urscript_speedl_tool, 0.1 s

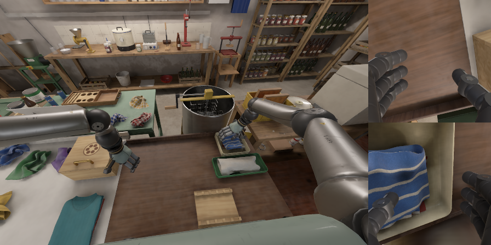R 301 699 514, -37 93 -4, -92 -37 -12, 84, tips 0 -52 145, 23 50 147, 0 50 147, -23 50 147. L -290 602 275, -2 100 -1, -96 -2 27, 60, tips 0 40 145, 23 -37 147, 0 -37 147, -23 -38 147. Base. Camera 777, 0 73 69, 100 0 0

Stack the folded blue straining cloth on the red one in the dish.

speedl(in_tool([0.001, 0.014, -0.038, 0.08, -0.01, 0.04]), a=5) # right
rq_move(84) # right
set_thumb([0.000, 0.001, -0.009]) # right
set_index([0.000, 0.000, 0.000]) # right
set_middle([0.000, 0.000, 0.000]) # right
set_ring([0.000, 0.000, 0.000]) # right
speedl(in_tool([0.000, 0.000, 0.000, 0.00, 0.00, 0.00]), a=5) # left
rq_move(134) # left
set_thumb([0.000, 0.000, 0.000]) # left
set_index([0.000, 0.000, 0.000]) # left
set_middle([0.000, 0.000, 0.000]) # left
set_ring([0.000, 0.000, 0.000]) # left
set_base([0.000, 0.000, 0.00])
